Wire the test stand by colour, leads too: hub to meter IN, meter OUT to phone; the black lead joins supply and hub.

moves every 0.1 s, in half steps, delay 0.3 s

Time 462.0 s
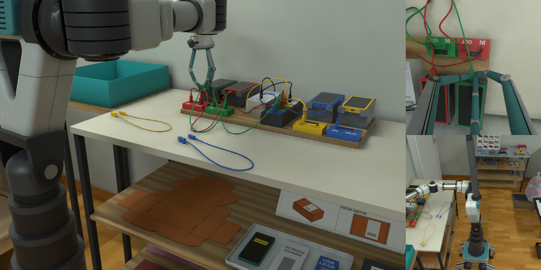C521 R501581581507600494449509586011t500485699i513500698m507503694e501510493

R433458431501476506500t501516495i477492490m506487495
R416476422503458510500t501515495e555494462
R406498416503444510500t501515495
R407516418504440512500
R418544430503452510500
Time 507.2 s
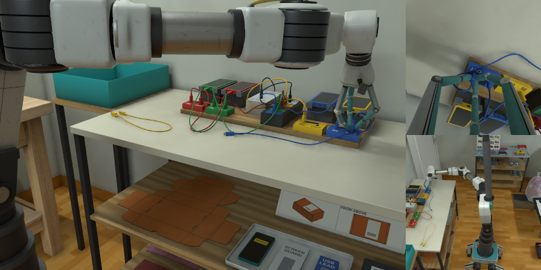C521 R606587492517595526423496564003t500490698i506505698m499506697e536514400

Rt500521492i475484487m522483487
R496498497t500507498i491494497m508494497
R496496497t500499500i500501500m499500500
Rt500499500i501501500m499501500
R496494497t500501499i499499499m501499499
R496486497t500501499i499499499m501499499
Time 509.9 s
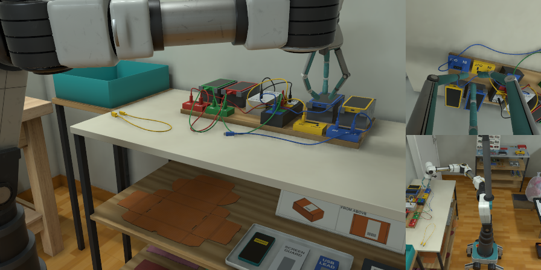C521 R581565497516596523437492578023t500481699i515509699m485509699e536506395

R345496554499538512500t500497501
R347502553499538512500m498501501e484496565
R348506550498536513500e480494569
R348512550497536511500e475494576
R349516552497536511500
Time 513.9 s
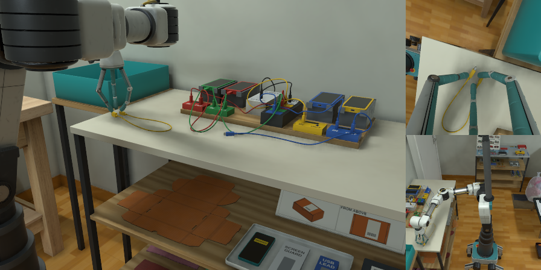C521 R420594555500600500569500572025t500481699i516509699m484510700e471516477

hold
Rt500502500i499499501m503498500
Rt500504500i497498501m505497500
Rt500504500i496498500
Rt500504500i495497500m505497500
Rt500504500i495497500m505497500
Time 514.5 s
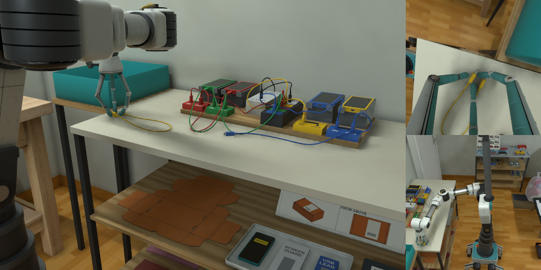C521 R419597555500600500570500571025t500481699i517509699m484509700e470519478

Rt500504500i495498500m505497500
Rt500499500i495497500m500500499
Ri495497499m499500499
Ri495496499
Rt500504499i497498499m503497499
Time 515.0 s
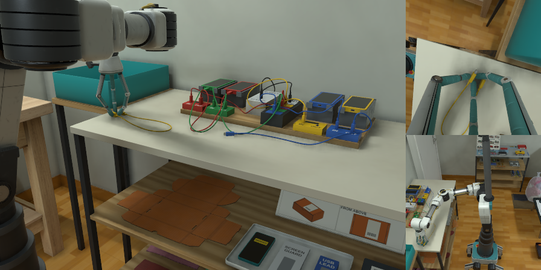C521 R419597555500600500570500571011t500487700i510506700m491506700e470519478

Rt500509497i494496497m509495497
Rt500510497i494495497m509495497
Rm506495498
Rt500507498i495493497m504495498
hold
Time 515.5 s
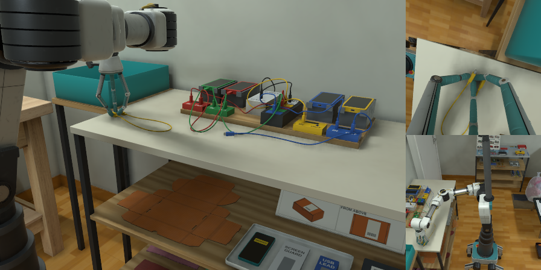C521 R419597555500600500570500571006t500486699i505505699m494505698e470519478

Rm504494498
hold
hold
R511466494500492500500t500513496i490490495m509491496
R531436490500484500500t500519493i483485490m517487491e529462494
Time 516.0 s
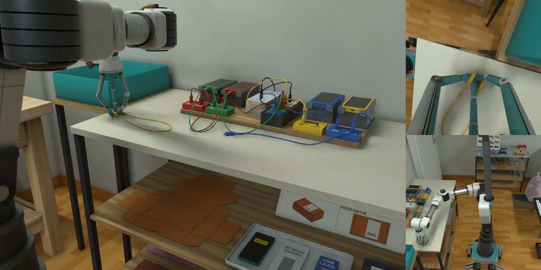C521 R419597555500600500570500571006t500486699i505504699m494504699e470519478

R570420479500468500500e564454480
R606428469500456500500e591460466
R633442462498448501500i484485491m515487492e607472453
R646452460497446499500e609478441
R647458457497444499500e601482438
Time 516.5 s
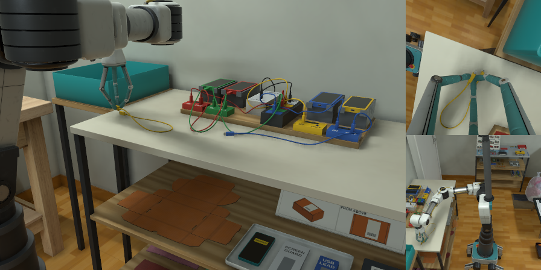C521 R425589554500600500564500577004t500487699i504503699m495504698e475514476

R645458458500444500500e596482434
R645460458500444500500i485484491m515486491e587484434
R645460458499444498500e578486434
R645460458497444499500e569486434
R645460458497444499500t500518493i480488490m518489491e564486433
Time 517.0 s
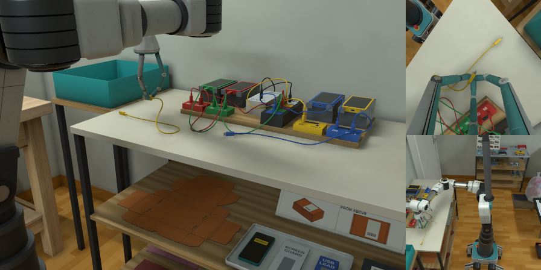C521 R459577544500600501523500597003t500487699i504503699m495503698e503507459

R646462460499444498500e558488434
R646466460499444498500e552492435
R648470459499442498500e545494440
R647474457500442500500e540494443
R648476459500442500500
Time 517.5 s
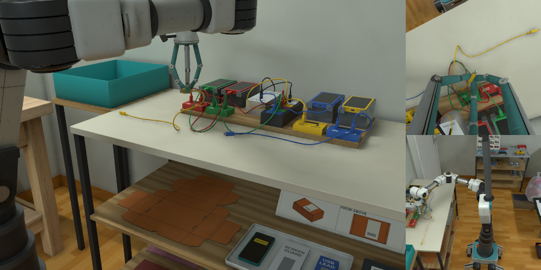C521 R489570535500600500485500599003t500487699i504504699m496504698e515505446

R647478457499442498500
R645488458499440498500
R638504462499438498500
R602544471499446498500e513522477
R560580480499458498500e510534484
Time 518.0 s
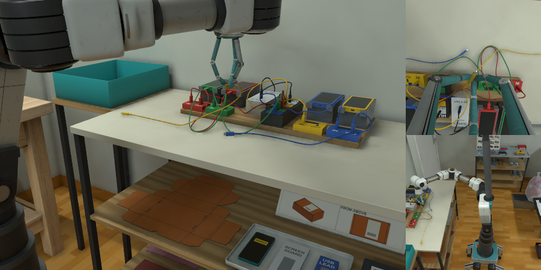C521 R522565525499600500444500583003t500488698i504504699m496504698e524503433

R522590491501472497500t500517494i481486490m518487491
R505574497501482497500
R497544499
R497520499500496500500
hold
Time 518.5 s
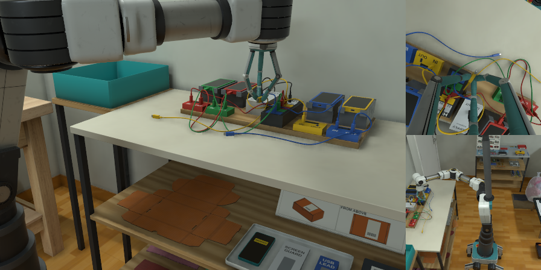C521 R543577519500600499417500556003t500488699i504504699m496504698e527510428

hold
hold
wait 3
R495496498
hold
hold
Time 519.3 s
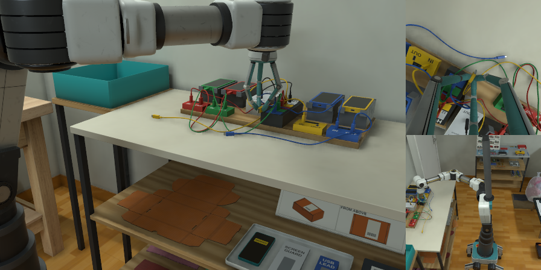C521 R543582519500600500416500554003t500487699i504504699m496504698e527511428

R497496499
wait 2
R496510502
R496522502502500499500
R496530502
R498528501
R498526501
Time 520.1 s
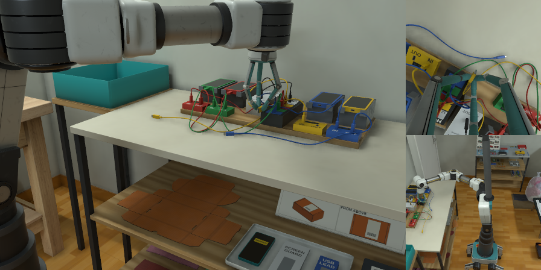C521 R542582519500600500416500554003t500487699i504504699m496504698e527511428

R500528504i481487490m518488491
R504528507
R505522509
R504512507
hold
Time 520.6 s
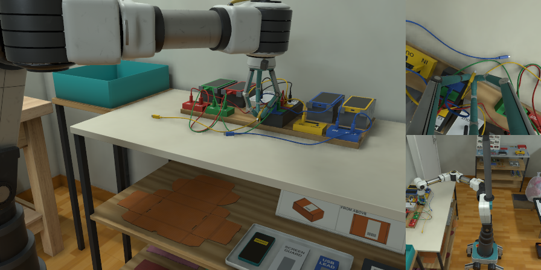C521 R542589519500600500416500554003t500488699i504504699m497504697e527515428

hold
hold
hold
R500498504
R501498506
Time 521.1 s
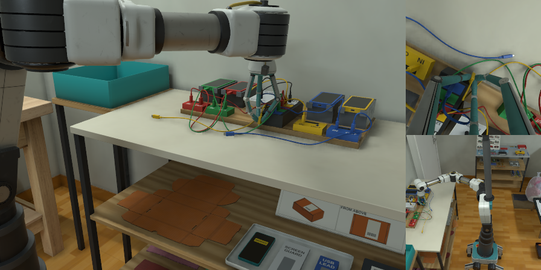C521 R543591520500600500416500554003t500488699i505504699m497504697e526516429

R501498506
hold
hold
hold
R498496501t500525489i470481482m525483485
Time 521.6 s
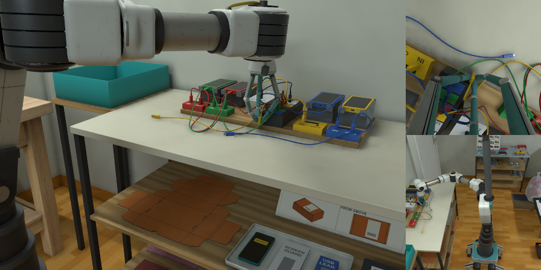C521 R543592521500600500416500554003t500488699i505504699m498504697e526516430

R497496499t500528487i466479479m529480482
Rt500529488
R496494500t500528488m529480482
R492480493i466479479
R488462486
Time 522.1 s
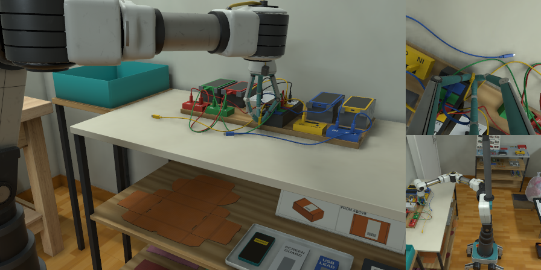C521 R543592521500600500416500554002t500488698i505504699m498504697e526516429

R487434484e508468485
R491410487
R496386493502500499500
R503376492504500498500
R536386483508500494500
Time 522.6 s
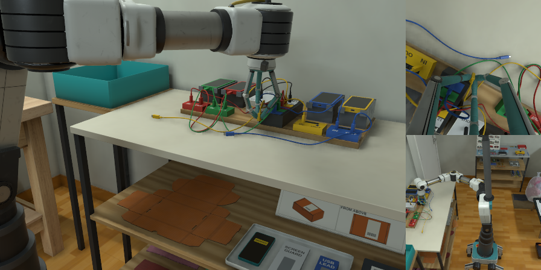C521 R542585519500600501416500554002t500489698i504504699m498504697e528512426

R576410469513500491500e517466455
R611446458519500488500e526484437
R631476452520500487500e526500430
R634502450520500487500e525516431
R632516451520500487500e521524433
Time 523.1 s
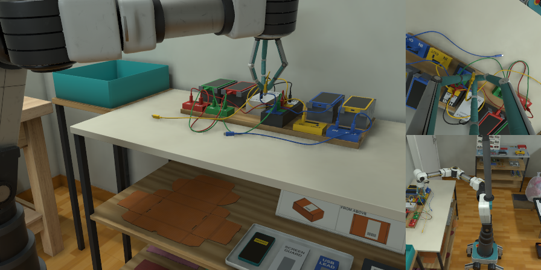C521 R551562515504600506416500554002t500489698i504504699m498504697e530503419

R613538457520500487500e519532438
R589556467519500488500e514536445
R552564479513500491500
R522558491508500494500
R503538496
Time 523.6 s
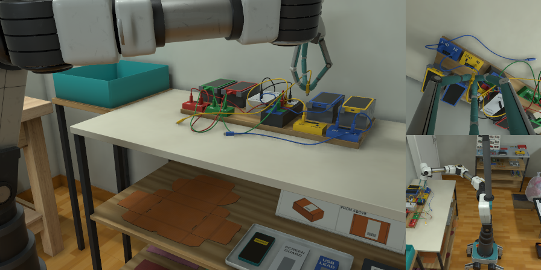C521 R579565506513597522416499554002t500489698i504504699m498504697e535508404

hold
hold
hold
hold
hold
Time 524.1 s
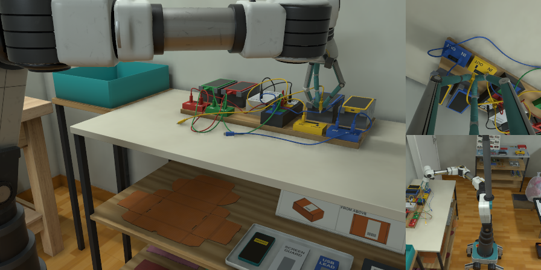C521 R585574504517595526416500554002t500489698i504504699m498504697e535512400

hold
R496520505496502505500
R495544507493504508500
R496554509491504509500
R496544505495504507500
R497522499
hold
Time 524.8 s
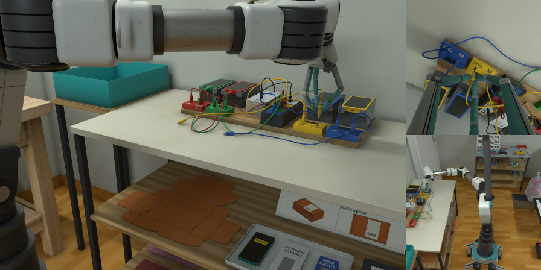C521 R584579505514596523417499555002t500489698i504504699m498504697e535513403

R497500499
hold
hold
hold
hold
R495498498502498499500
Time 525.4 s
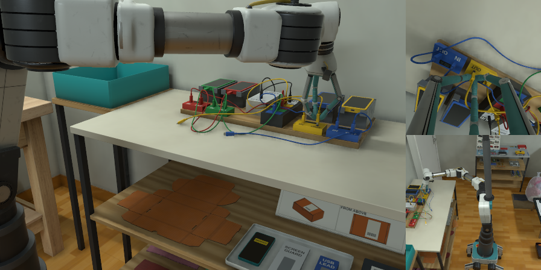C521 R584584505512597522417497556002t500489698i504504699m498504697e534515406

R494498497505498497500
R495502496
R495504496
R497506499
hold
R497504499
hold
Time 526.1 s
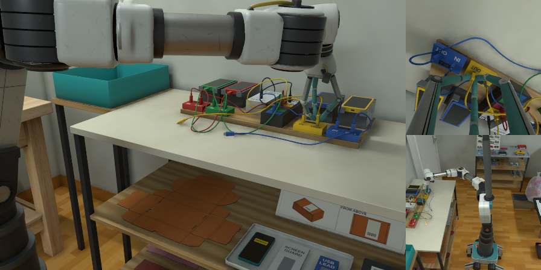C521 R584585505513596524417497555002t500489698i504504699m498504697e535516403

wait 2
R496504500
R495508498
R496510497
R496510497
hold
R497510499498502501500
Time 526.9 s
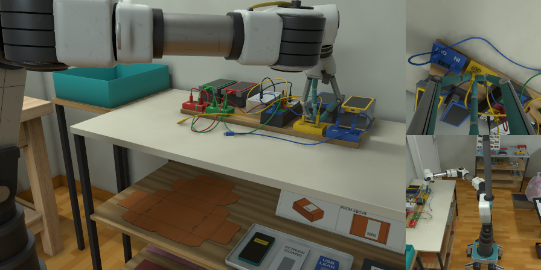C521 R584585505513596524417497555002t500489698i504504699m498504697e535516403

hold
hold
hold
R496510497500508500500
R495510498500514500500
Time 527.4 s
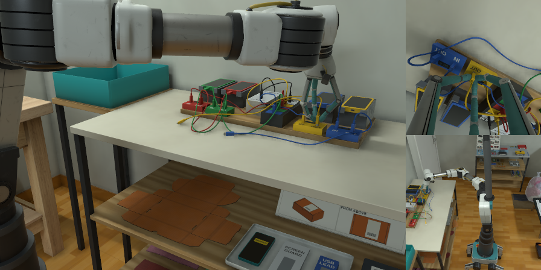C521 R584586505513596524417497556002t500489698i504504699m498505697e535516404

R495510498498518501500
R496510500498516501500
R497510499498504501500
R496508497498492501500
R498508496498484501500
R498510496498482501500e500498500
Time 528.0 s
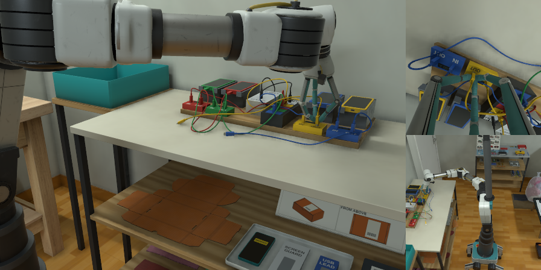C521 R584586505516596523422497563002t500489698i505504699m498505697e535516404

R498508496500480500500
R498508496500480500500
R498508496498480501500
R498508496498484501500
R497508499498496501500
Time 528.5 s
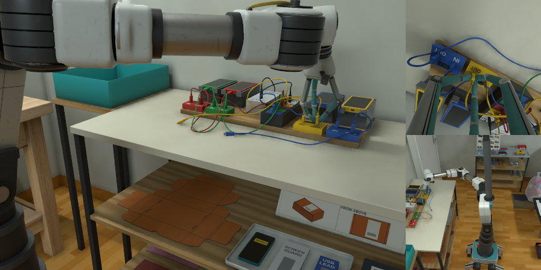C521 R584586505513596524416498554002t500489698i504504699m498505697e535516403

R497508499500508500500
R497508499500516500500
R497508499500516500500
R497508499498512501500
Rm530479482
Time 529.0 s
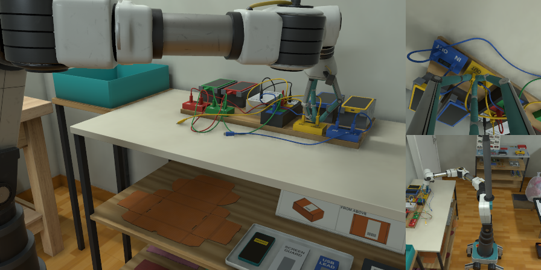C521 R584586505512596525413498549002t500489697i504505699m498505697e535516403

hold
hold
R496512497
R496514497500502500500
R498516496
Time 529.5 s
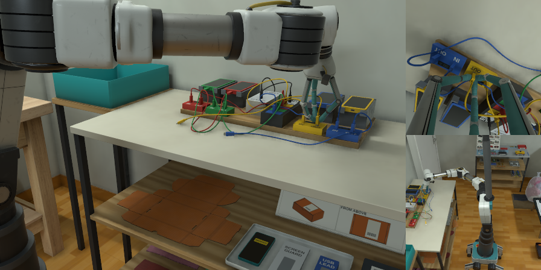C521 R584586505513596524417498556002t500489697i504505699m498505697e535516404

R498518496498502501500
R498518496498502501500
hold
hold
hold
